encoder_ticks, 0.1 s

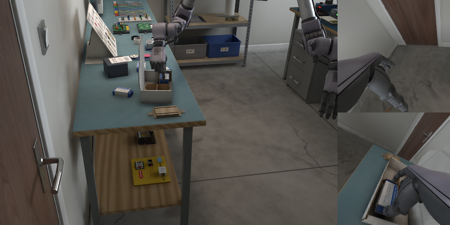R joints -19 23 122 27 -64 1, 379 -308 69, -2 9 -100, 98 22 0, 47, tips 14 4 125, 24 88 126, 5 45 63, -12 42 56, -28 39 51. L joints 23 23 87 24 -73 -1, 593 424 146, 0 0 -100, -100 0 0, 96, tips 15 12 123, 26 -105 124, 5 -106 125, -16 -106 122, -40 -102 103. Torso joints 523. Base. Camera 1836 276 771, -81 -31 -51, -36 93 0
1833,2310,3439,2360,1320,2055,47,14,4,125,24,88,126,5,45,63,-12,42,56,-28,39,51,2305,2312,3036,2316,1221,2033,96,15,12,123,26,-105,124,5,-106,125,-16,-106,122,-40,-102,103,523,0,0,2048

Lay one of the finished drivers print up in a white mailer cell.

1834,2295,3406,2361,1344,2036,32,16,22,124,22,70,124,5,45,63,-11,41,57,-27,40,51,2305,2312,3036,2316,1221,2033,96,15,12,123,26,-105,124,5,-106,125,-16,-106,122,-40,-102,103,523,0,0,2048
